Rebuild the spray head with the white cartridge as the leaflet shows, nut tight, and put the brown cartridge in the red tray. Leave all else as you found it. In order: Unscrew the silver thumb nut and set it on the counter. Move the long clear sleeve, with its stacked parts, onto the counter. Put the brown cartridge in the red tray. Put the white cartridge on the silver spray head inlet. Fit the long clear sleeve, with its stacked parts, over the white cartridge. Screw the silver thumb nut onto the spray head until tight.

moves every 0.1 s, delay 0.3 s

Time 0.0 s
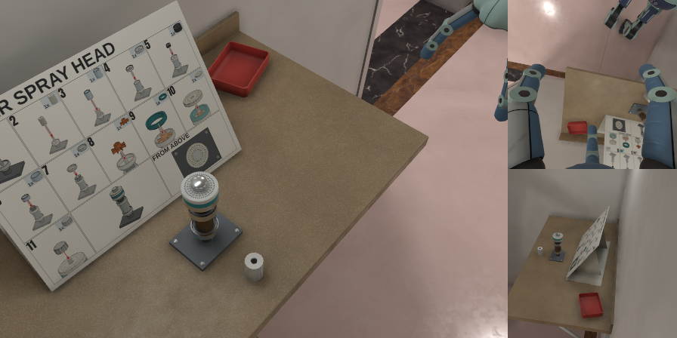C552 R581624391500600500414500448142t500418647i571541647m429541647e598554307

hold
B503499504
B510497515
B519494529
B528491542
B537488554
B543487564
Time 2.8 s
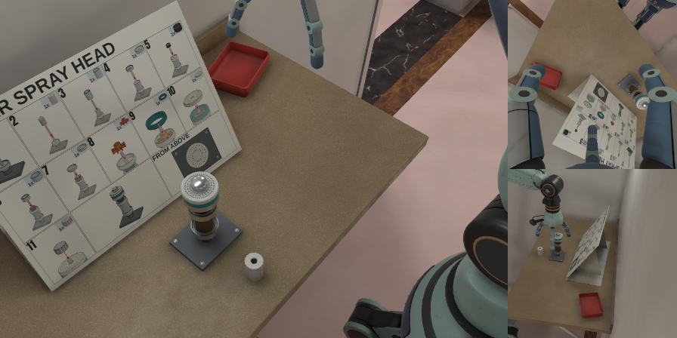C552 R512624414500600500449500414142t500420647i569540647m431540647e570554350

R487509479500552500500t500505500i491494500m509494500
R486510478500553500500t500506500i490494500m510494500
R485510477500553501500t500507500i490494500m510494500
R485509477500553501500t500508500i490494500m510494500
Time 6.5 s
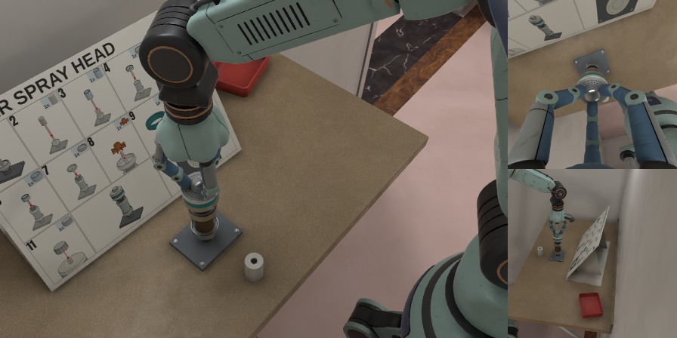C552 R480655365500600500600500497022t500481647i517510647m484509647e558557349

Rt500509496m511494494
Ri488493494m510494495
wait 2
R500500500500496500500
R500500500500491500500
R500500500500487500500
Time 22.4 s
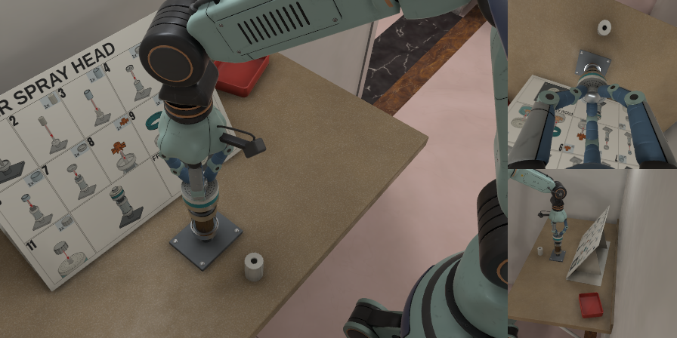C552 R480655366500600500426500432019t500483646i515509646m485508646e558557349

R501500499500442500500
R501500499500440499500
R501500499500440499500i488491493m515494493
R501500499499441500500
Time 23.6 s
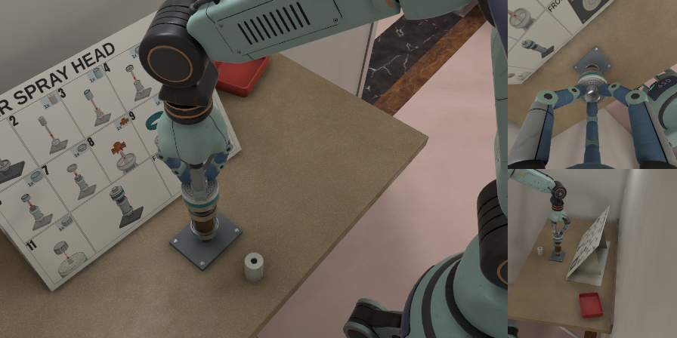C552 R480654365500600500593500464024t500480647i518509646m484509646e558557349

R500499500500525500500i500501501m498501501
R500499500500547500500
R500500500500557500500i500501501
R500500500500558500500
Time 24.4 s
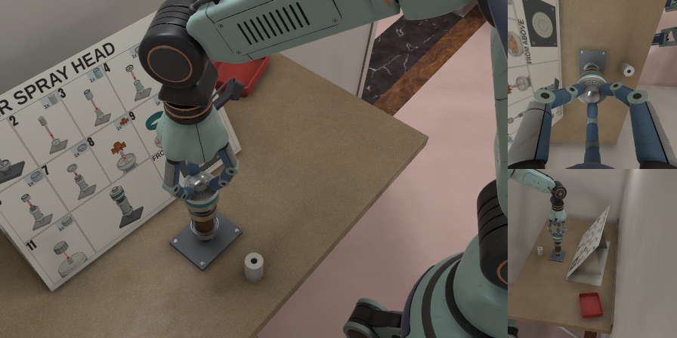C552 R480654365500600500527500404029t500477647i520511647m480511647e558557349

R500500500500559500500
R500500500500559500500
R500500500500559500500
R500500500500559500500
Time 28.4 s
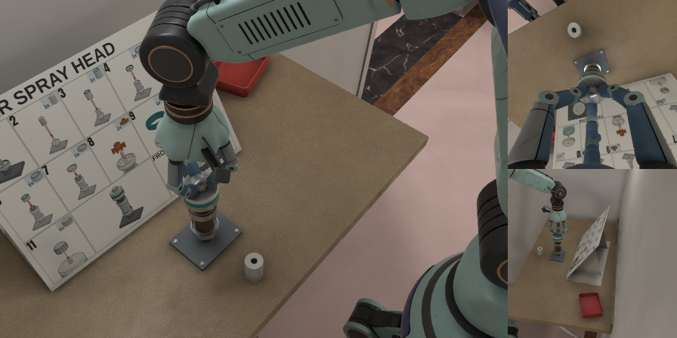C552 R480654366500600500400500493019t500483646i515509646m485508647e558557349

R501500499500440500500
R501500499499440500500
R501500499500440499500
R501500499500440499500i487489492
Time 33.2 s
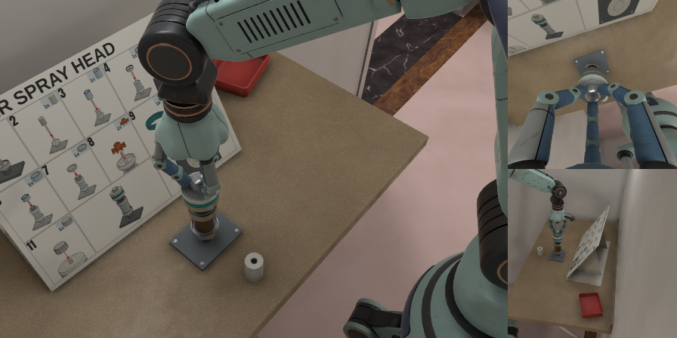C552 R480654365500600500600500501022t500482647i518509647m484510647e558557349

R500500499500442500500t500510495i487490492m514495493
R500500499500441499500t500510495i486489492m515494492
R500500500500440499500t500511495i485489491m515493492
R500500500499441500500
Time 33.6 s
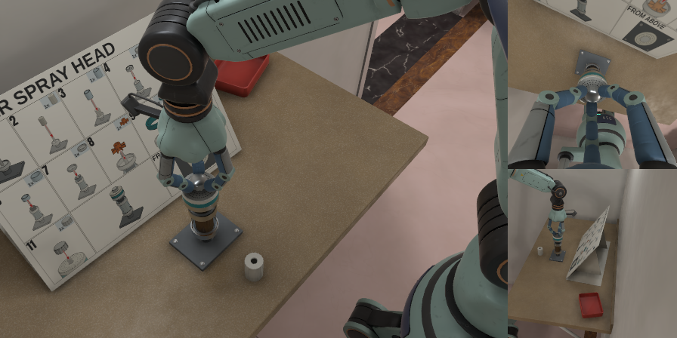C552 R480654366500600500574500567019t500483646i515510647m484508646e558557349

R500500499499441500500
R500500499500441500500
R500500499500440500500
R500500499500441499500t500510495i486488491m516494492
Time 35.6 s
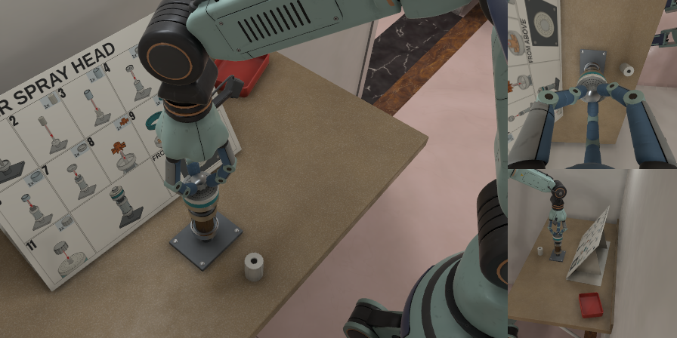C552 R480654365500600500550500413019t500482646i517507646m486509645e558557349

R500500500500483500500
R500498500
R500497500500499500500t500508496i488494495m508495496
R500497500
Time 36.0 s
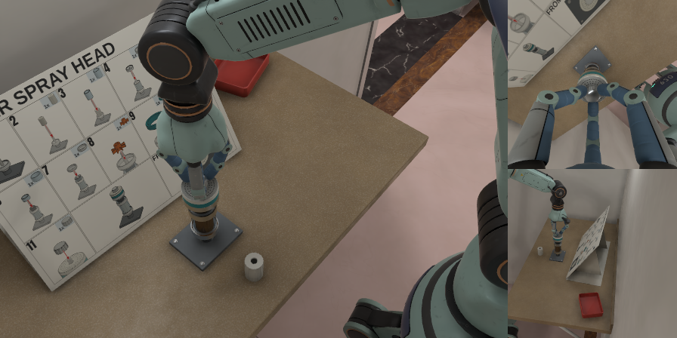C552 R480654365500600500592500462019t500482646i517507647m487509645e558557349

hold
Rt500508497
hold
R500499500500501500500
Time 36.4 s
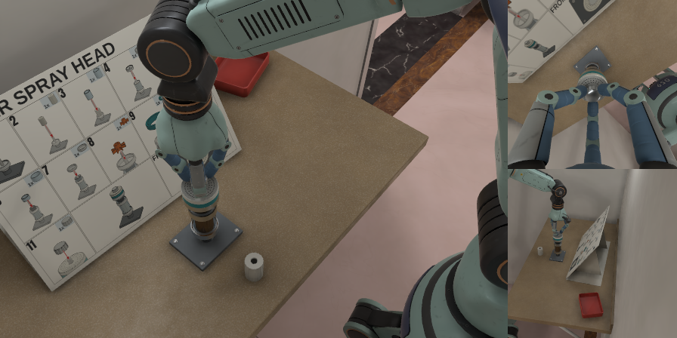C552 R480653365500600500593500464019t500482646i517508647m486509645e558557349

R500495500500506500500
R501490500500512500500
R504486502500522500500
R509484505500532500500
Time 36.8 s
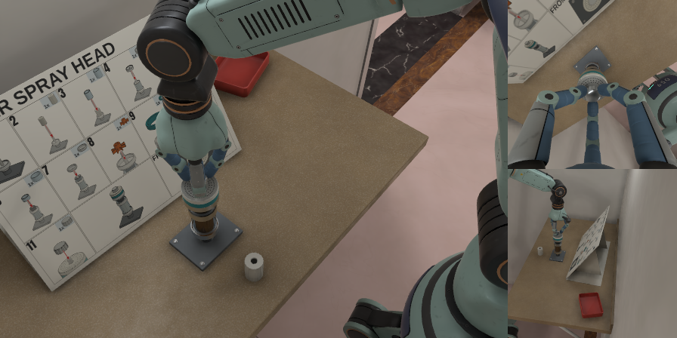C552 R480652365500600500593500462019t500482646i517508647m486509646e559557349

R516488509500537500500t500509496i487493494m509495496
R523495512500539499500t500510496i485492493m510494495
R528503514500539499500t500511495i484491492m512493494
R530509515501540500500i484491491m513492493
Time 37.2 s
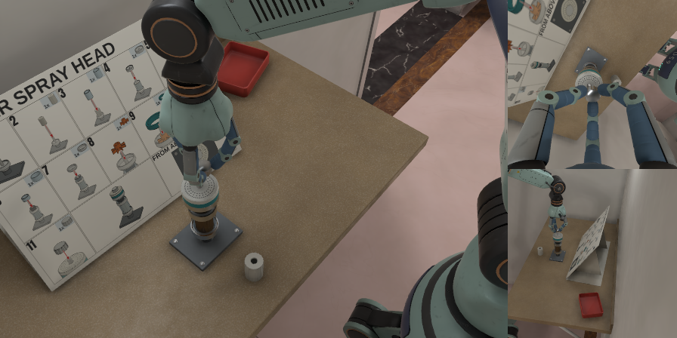C552 R483646367500600500572500431019t500482646i517508647m486509646e562556348

R527516514501539500500m513493493
R524522513500540499500
R519528510500540499500
R515531507500539500500
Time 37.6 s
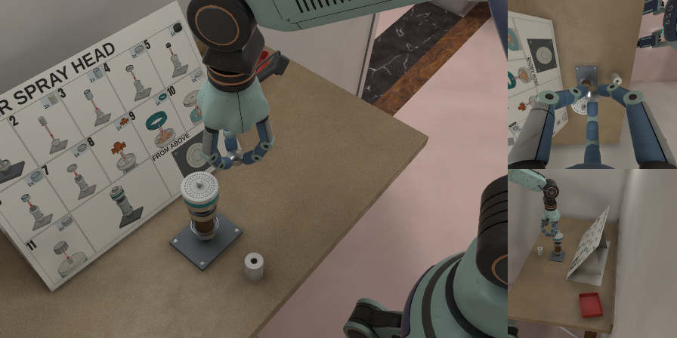C552 R495648373500600500520500402019t500483646i516508647m485508646e570554347

R512534506500539500500
R509535505501539500500
R506535503501539500500
R505535502500538500500
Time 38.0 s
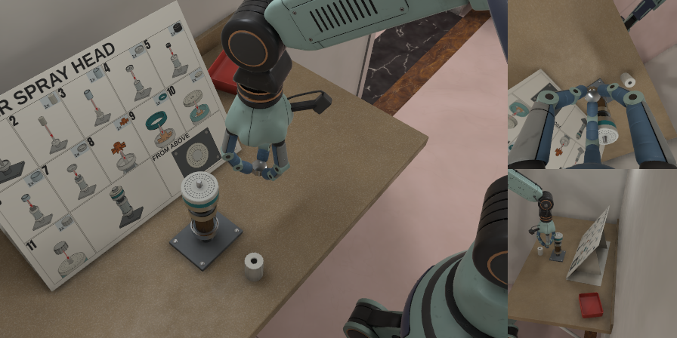C552 R503661377500600499461499408019t500483646i516508647m485508646e571554347

R504535501500537500500
R503535501500534500500
R501532500500525500500
R501526500501515500500
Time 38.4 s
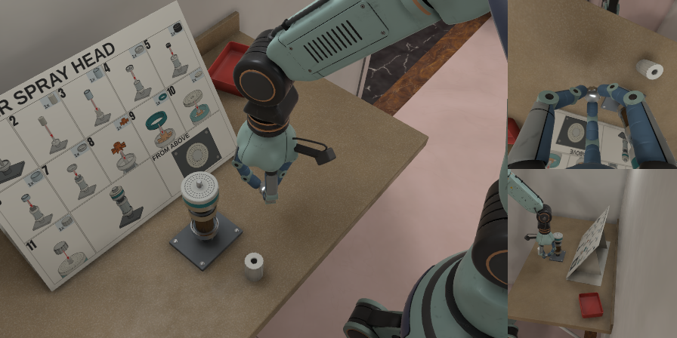C552 R505675378500600500421500439019t500483646i516508647m485508646e564555350

R501519500501507500500
R500513500
R500509500t500508496i489493494m509496496
R500505500500500501500t500506497i492494496m507497497
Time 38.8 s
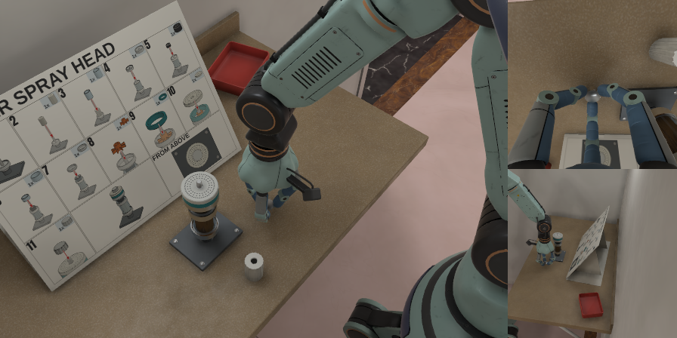C552 R506689378501600500404501473019t500483646i516508647m485508646e555559355

R500502500t500502499i497498499m502499499
Rt500499500i501501500m499500500
Rt500497500i502502500m497501500
Rt500496500i504503500m496502500
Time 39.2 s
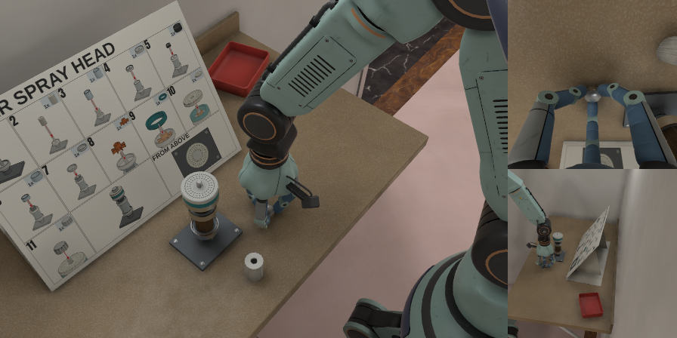C552 R506693378500600500403500475020t500482646i516508647m485509646e552561356

hold
Rm498501500
Ri502501500
Ri502501500
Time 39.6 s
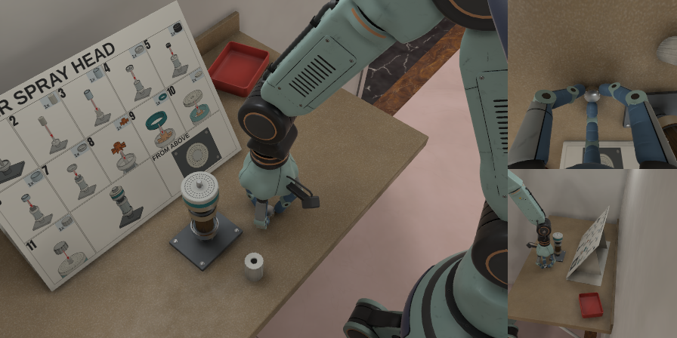C552 R506693378500600500403500475026t500478646i519510647m482510646e552561356

hold
Ri501500500
hold
Ri500499500
R500499500t500494500i505503500m495503500
R500491500t500482500i515509500m485509500
R500480500i514509500m485509500
R499466500
R498456499m495503500
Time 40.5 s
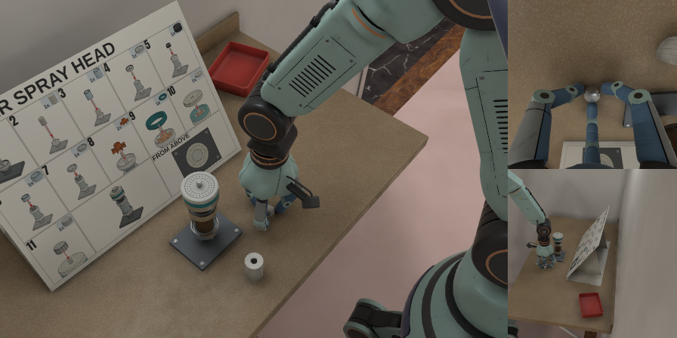C552 R506693378500600500403500475032t500476646i522512647m480511646e552561356

R497451498
R494448497
R490449496
R486451493
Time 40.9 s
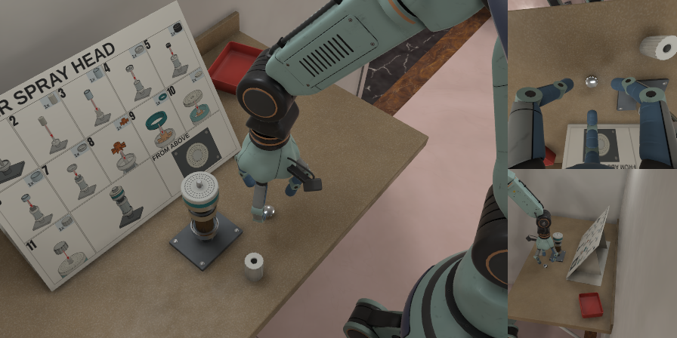C552 R506679378500600500403500475065t500460646i535520647m465520646e562556351

R479454490
R472459486
R464470482
R460483480
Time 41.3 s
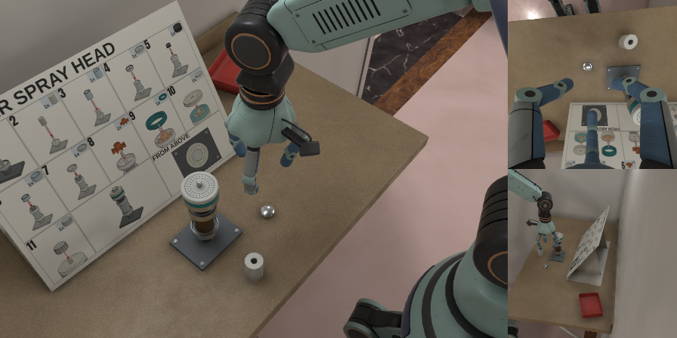C552 R503660377499600500403500475066t500459646i536520647m465520646e572553346

R465501482
R475517487
R487534492
R494547497
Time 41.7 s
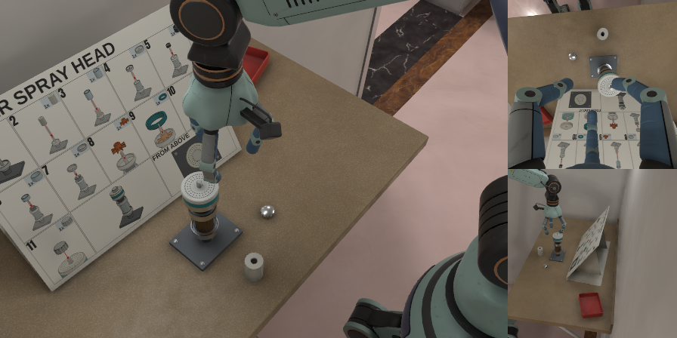C552 R488643369500600500403500475066t500459646i536521647m465520646e567554347

R499549499
R501546500t500505500i495497500m504498500
R501535500
R500524500t500505500m504498500
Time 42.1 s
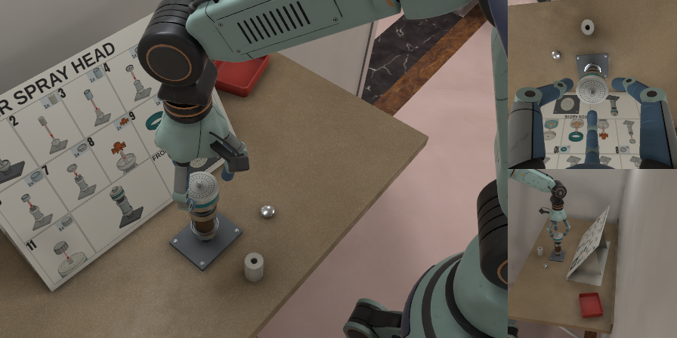C552 R480657365500600500403501475066t500459646i536521647m465520646e557558349

R500517500t500505500i495497500m504498500
R501513500t500505500i495497500m504498500
R501506500t500505500i495497500m504498500
Rt500505500i495497499m504498500
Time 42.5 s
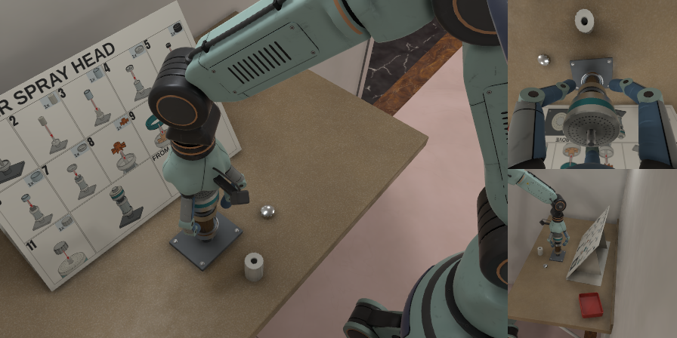C552 R480672365500600500403500475057t500464646i532518647m468518646e550561351

R500500500t500505500i495497499m504498500
Rt500505500i495498500
Rt500505500i496498500m503498500
Rt500505500i496498500m504498500
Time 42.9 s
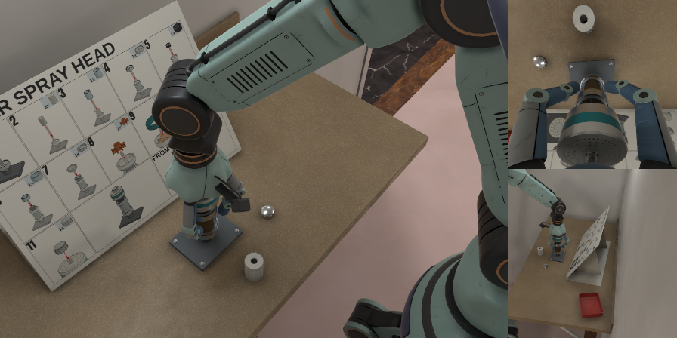C552 R481676365500600500403500475045t500470646i526515647m473516646e548561352

Rt500502499i498499499m502499499
Rt500509496i489493495m511493495
Rt500516492i480488489m520488490
Rt500519491i476486486m524486487
Ri477487487m523487488
hold
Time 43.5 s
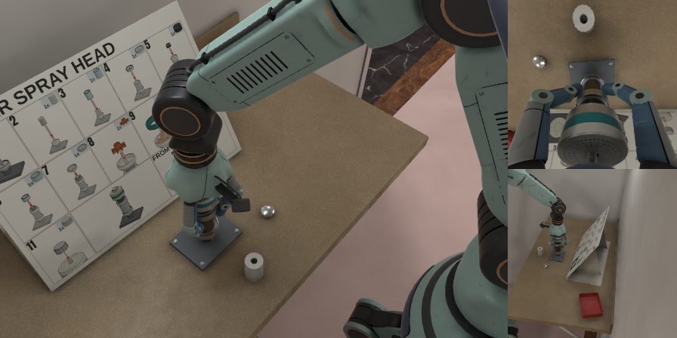C552 R481676365500600500403500475034t500476646i521512646m476514646e548561352

R500496500
R500486500
R499473500
R500460500
R500451500
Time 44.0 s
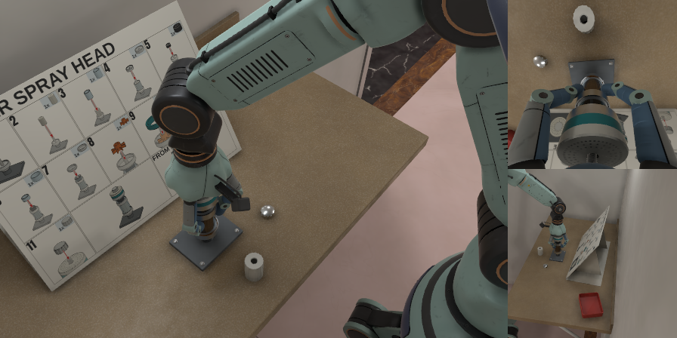C552 R481676365500600500403500475033t500477646i521512646m477513646e549561351

R499447500
R498446499
R498453498
R494465494
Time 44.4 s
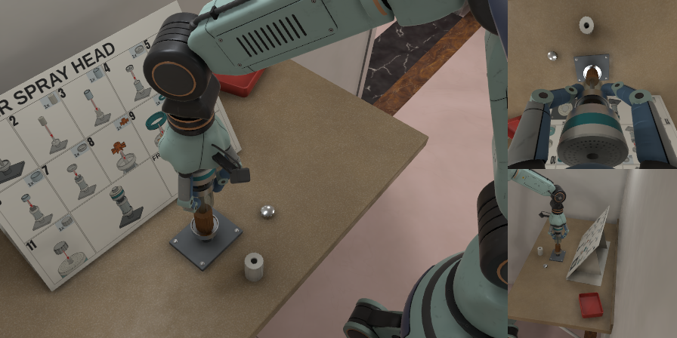C552 R480656365500600500403500475033t500477646i521512646m477513646e556558350

R488485487
R482506481
R478525477
R477538476
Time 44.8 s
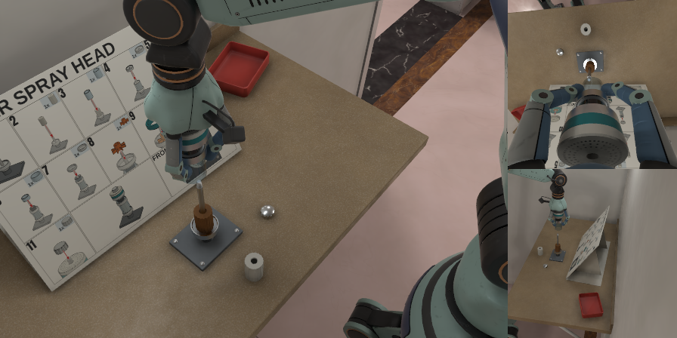C552 R479638363500600500403500475033t500477646i521512646m477513646e562556348

R478544476
R480545477
R481546478
R482547480
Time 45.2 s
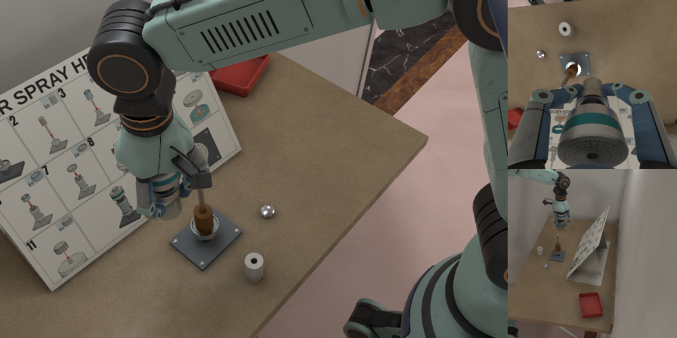C552 R469650354501600500403501475033t500477646i521512646m477513646e552559348

R484548483
R488545487
R494538493
R498527498
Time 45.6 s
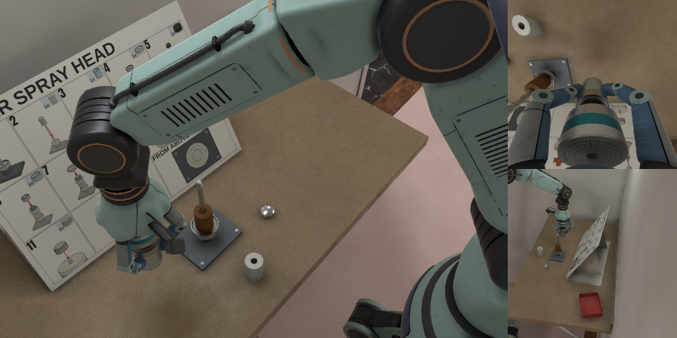C552 R461671344501600500403501475033t500477646i521512646m477513646e538566346

R500516500
R500508500t500511496i486492494m515492494
Rt500502499i497499499m503499499
Rt500498500i501501500m499501500
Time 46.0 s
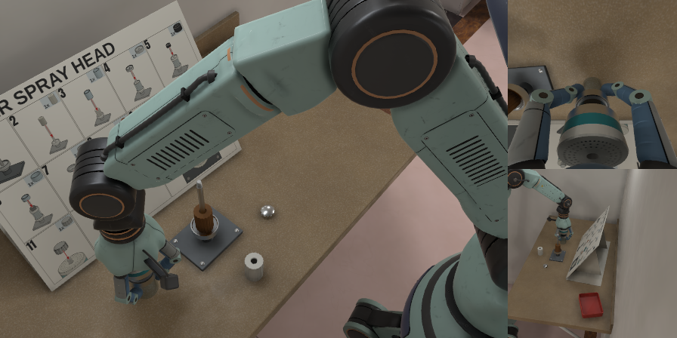C552 R458685342501600500403501475033t500477646i521512646m477513646e529573345

Rt500496500i503502500m497502500
Rt500492500i507504500m493504500
Rt500489500i510506500m491505500
Rt500492500i508504500m495503500
